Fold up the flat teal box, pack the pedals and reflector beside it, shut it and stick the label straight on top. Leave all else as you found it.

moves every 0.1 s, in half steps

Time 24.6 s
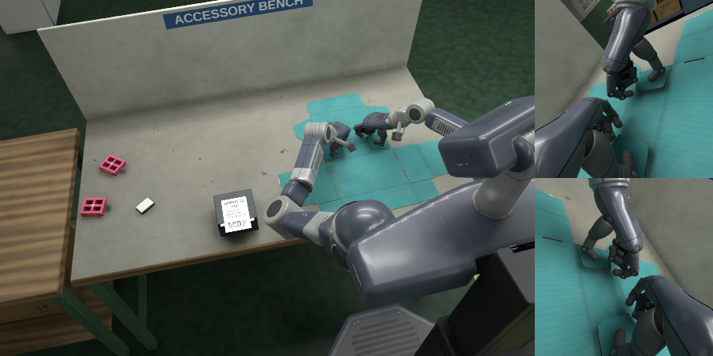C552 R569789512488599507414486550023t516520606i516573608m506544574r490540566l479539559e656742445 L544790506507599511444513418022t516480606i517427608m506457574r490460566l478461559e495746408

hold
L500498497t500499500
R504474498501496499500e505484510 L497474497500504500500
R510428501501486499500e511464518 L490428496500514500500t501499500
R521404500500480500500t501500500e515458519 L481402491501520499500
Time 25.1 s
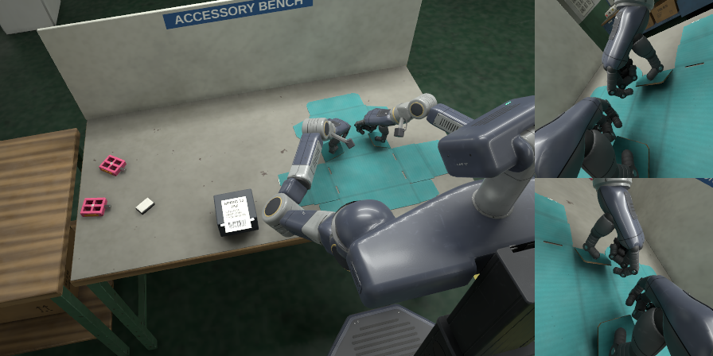C552 R570783512488599507412486546022t516521606i516573608m506544574r490540566l479539559e657738447 L543783506508599511440513421022t516479606i517427608m506457574r490460566l478461559e493743409

R534408498499480501500e519462515 L471408484500520500500
R554432497499484501500e530474503 L452432475500516500500
R578458498500490500500 L432458465500510500500
R596480496 L413480456
R606494494500498500500 L404494451499502499500e462506449
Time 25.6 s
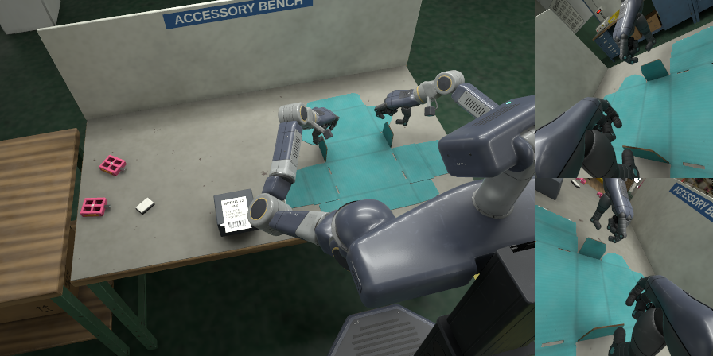C552 R587767512487599505407486535022t517521606i516573608m506544574r490540566l479539559e668733445 L528767498509599510431514429022t517479606i517427608m506457574r490460566l478461559e484739404

R610500495 L401498448e464504448
R610500495 L401500448e471506449
R606506488 L408506446e476510449
R598518481 L421516441e483514447
R585532469 L438532435e492524441
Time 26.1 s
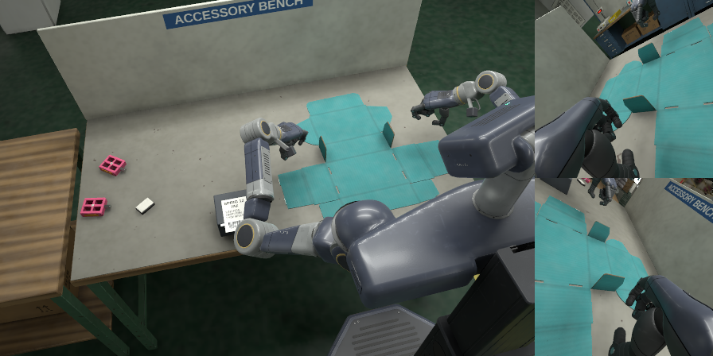C552 R616769509487599505407486534022t517521606i516573608m506544574r490540566l479539559e681737433 L502769484510599510431514429022t517479606i517427608m506457574r490460566l478461559e477742388

R569548454 L454550429
R558562442 L470562424
R552572437e518544427 L481570420
R536566449 L490566437
R516548474 L497548470
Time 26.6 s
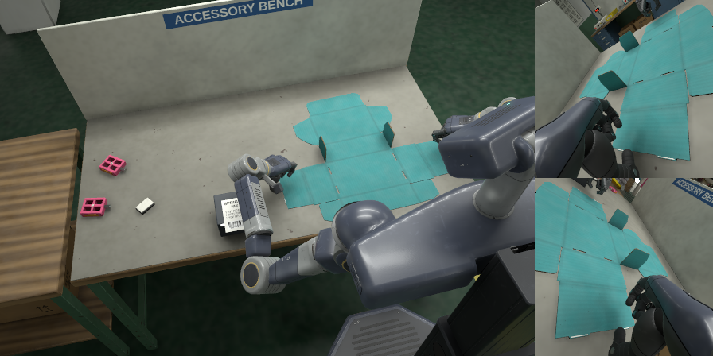C552 R631785496487599505407485535022t517521606i516573608m506544574r490540566l479539559e687748415 L494785465510599510431514429022t517479606i517427608m506457574r490460566l478461559e481754370

R503538494 L500536494
R497536500 L501534501
R493526499 L506526500
R490510496 L511510499
R488500495 L513502501e499498501
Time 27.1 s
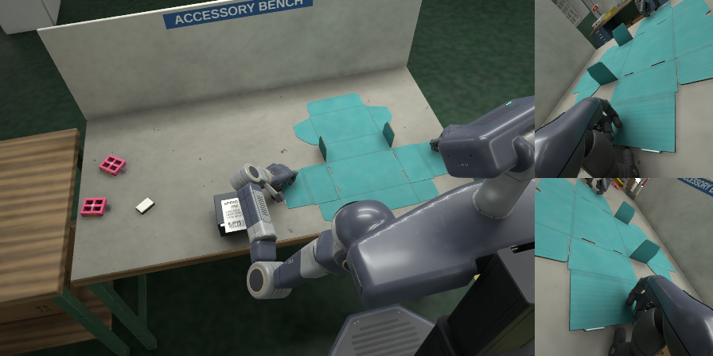C552 R630792495487599505407486535022t517521606i516573608m506544574r490540566l479539559e685751413 L495792464510599510431514429021t517479606i517427608m506457574r490460566l478461559e484757369

R486500495 L514500502
R487496496 L511494502t500500501
R488486495 L510484501
R490476496 L510476501
R490472496t502502499 L510472501t502498499
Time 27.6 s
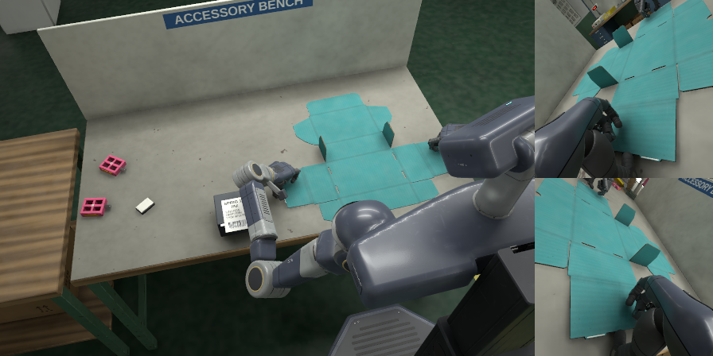C552 R629790494487599505407486534024t515519607i516573608m506544574r490540566l479539559e685751414 L497790465509599509431513429024t515481608i517427608m506457574r490460566l478461559e483756369

R488470495e509486508 L511472499t503497498
R486470495t503503499 L516470501
R480464492t503504498 L521466503t504496498
R470456491t504504498 L531458504t504496498
R461456489t504505498 L540456507t504495498
